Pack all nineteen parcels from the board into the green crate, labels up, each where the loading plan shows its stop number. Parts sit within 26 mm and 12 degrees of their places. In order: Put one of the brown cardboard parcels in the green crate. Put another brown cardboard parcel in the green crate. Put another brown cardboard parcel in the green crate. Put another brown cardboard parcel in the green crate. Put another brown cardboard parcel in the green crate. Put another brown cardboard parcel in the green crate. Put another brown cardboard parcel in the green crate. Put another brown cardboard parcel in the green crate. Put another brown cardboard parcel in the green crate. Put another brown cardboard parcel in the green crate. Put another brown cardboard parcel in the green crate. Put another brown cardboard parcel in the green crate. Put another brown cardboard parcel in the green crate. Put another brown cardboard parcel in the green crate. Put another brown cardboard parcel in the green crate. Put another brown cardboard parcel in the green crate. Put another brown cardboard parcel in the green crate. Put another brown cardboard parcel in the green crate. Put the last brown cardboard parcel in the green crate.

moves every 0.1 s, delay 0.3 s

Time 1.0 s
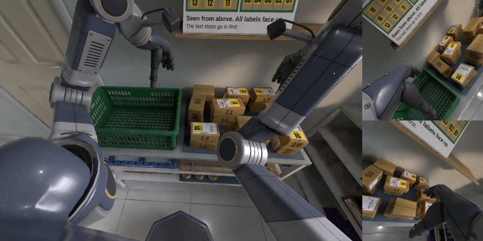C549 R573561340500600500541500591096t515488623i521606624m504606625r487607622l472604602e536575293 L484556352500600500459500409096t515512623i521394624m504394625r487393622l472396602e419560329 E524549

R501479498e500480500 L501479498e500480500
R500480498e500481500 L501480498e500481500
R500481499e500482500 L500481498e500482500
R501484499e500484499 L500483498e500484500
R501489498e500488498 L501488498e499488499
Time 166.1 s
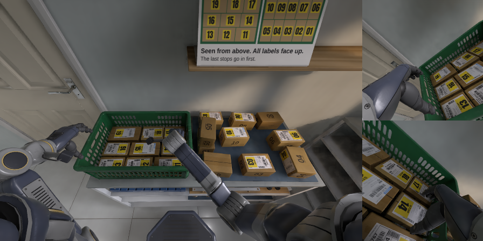C550 R488652345500600501499499600091t515494625i521599626m504601626r487601621l472599605e542629268 L403616321500597525501525403092t515506624i521400625m504400625r488399621l472401605e427631241 E500550

R522475508502483502500t500498500i500502500m500502500r500502500l499504498
R524485509503483502500
R523492509503483503500
R523496509502482503500
R523498509503482502500
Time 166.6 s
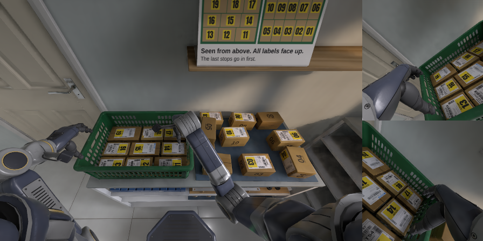C550 R496632349497600503476496597094t515492624i521602625m504601626r487602622l473598606e544628271 L403616321500597525501525403092t515506624i521400625m504400625r488399621l472401605e428631241 E500550

R523499509503482502500
R523500509503482503500
R523499509503482503500e513497508
R523499508503483502500
R523498509503483502500
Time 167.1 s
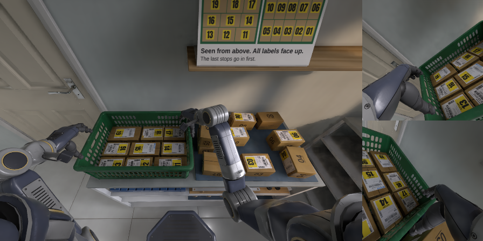C550 R508631354491599506445490583095t515492624i521602625m504602626r487603622l472599605e550628272 L403616321500597525501525403092t515506624i521400625m504400625r488399621l472401605e427631241 E500550

R523498509503482503500
R523498509503482503500
R523499509503482502500
R523499509502482502500
R522499509502483502500
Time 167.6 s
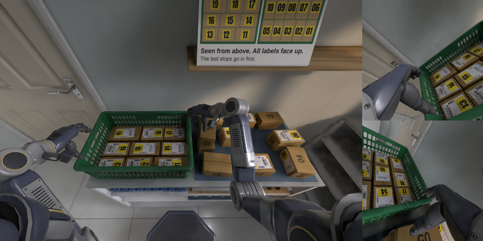C550 R520630360483598508422482560095t515492624i521602625m504602626r487603622l472599605e556625279 L403616321500597525501525403092t515506624i521400625m504400625r488399621l472401605e427631241 E500550

R522498509503483502500
R522498509503483502500
R521498508503484502500
R515499505502488502500
hold
